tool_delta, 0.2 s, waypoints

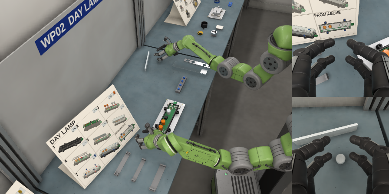R 32 1107 1411, -73 60 33, 41 0 91, 34, tips 18 -25 147, 18 25 147, -18 25 147, -18 -25 146. L -64 1055 708, -50 64 58, 76 0 65, 21, tips 18 19 147, 18 -18 147, -18 -18 146, -18 18 147. Base. Camera 1172, -4 74 68, 100 5 0

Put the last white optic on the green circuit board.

R494501505500500500501t500500500i500500500m500501500r500499500 L500500501500500500501t500500500i500500500m500499500r500501500 B500500500
